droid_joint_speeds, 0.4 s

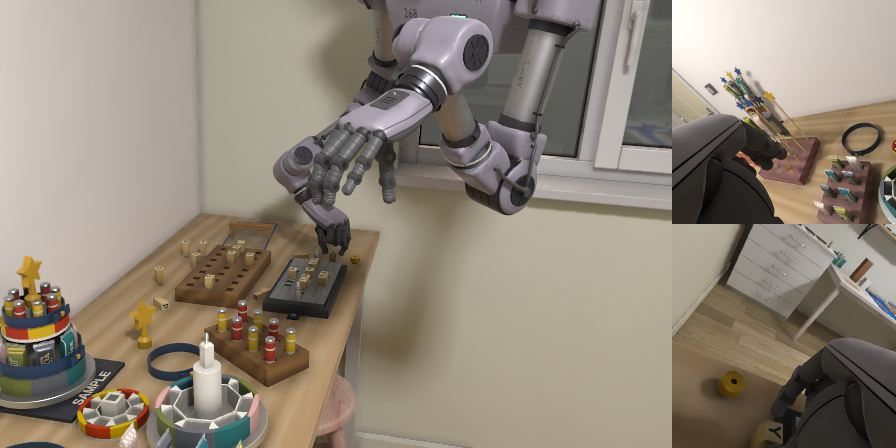R joints -38 25 104 58 -84 -122, 57 -307 46, -4 4 -100, -47 88 5, 13, tips 14 26 125, 22 66 126, 5 44 74, -11 40 66, -27 38 59. L joints 3 -5 138 -3 -94 -3, 439 260 394, 17 0 -99, -99 0 -17, 96, tips 15 12 123, 26 -105 124, 5 -106 125, -16 -106 122, -40 -102 103. Torso joints 749. Base. Camera 905 868 620, -55 -76 -33, -82 57 5

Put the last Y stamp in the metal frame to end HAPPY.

[0.02, -0.01, -0.03, 0.00, 0.00, -0.02, 0.91, 0.002, 0.015, 0.000, 0.000, -0.013, 0.000, 0.000, 0.000, 0.000, 0.000, 0.000, 0.000, 0.000, 0.000, 0.000, 0.00, 0.00, 0.00, 0.00, 0.00, 0.00, 0.00, 0.000, 0.000, 0.000, 0.000, 0.000, 0.000, 0.000, 0.000, 0.000, 0.000, 0.000, 0.000, 0.000, 0.000, 0.000, 0.000, 0.000, 0.000, 0.000]
